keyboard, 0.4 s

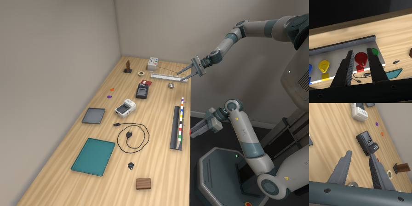R 205 607 886, -82 57 -7, -47 -58 67, 42. L 245 704 483, -58 81 -4, -14 -14 -98, 31. Base. Camera 802, 3 70 71, 100 -4 0

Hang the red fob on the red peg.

L> a7 f20 w4 x4
